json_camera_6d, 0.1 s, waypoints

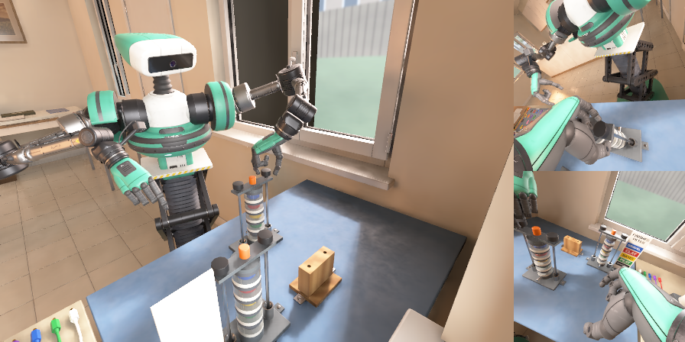R -272 80 710, 29 76 58, 67 26 -69, 49, tips 15 3 124, 15 90 125, 6 44 75, -10 40 66, -22 39 59. L 30 0 808, 5 91 42, 98 3 -20, 24, tips 15 -20 124, 16 -74 125, 7 -44 73, -10 -40 64, -21 -39 57. Base. Camera 583, -5 -91 -41
{"right": {"position": [-0.272, 0.080, 0.710], "rotation": [0.678, -0.591, 0.437, 0.675, 0.263, -0.690], "gripper": 0.049, "thumb": [0.015, 0.003, 0.124], "index": [0.015, 0.090, 0.125], "middle": [0.006, 0.044, 0.075], "ring": [-0.010, 0.040, 0.066], "little": [-0.022, 0.039, 0.059]}, "left": {"position": [0.030, 0.000, 0.808], "rotation": [0.196, -0.421, 0.886, 0.979, 0.034, -0.200], "gripper": 0.024, "thumb": [0.015, -0.020, 0.124], "index": [0.016, -0.074, 0.125], "middle": [0.007, -0.044, 0.073], "ring": [-0.010, -0.040, 0.064], "little": [-0.021, -0.039, 0.057]}, "base": [0.000, 0.000, 0.000]}

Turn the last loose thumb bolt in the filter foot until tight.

{"right": {"position": [-0.272, 0.080, 0.710], "rotation": [0.678, -0.591, 0.438, 0.674, 0.263, -0.690], "gripper": 0.049, "thumb": [0.015, 0.003, 0.124], "index": [0.015, 0.090, 0.125], "middle": [0.006, 0.044, 0.075], "ring": [-0.010, 0.040, 0.064], "little": [-0.021, 0.039, 0.059]}, "left": {"position": [0.029, -0.001, 0.807], "rotation": [-0.482, -0.345, 0.806, 0.875, -0.232, 0.424], "gripper": 0.024, "thumb": [0.016, -0.020, 0.124], "index": [0.016, -0.075, 0.125], "middle": [0.007, -0.044, 0.074], "ring": [-0.010, -0.041, 0.065], "little": [-0.021, -0.039, 0.058]}, "base": [0.000, 0.000, 0.000]}
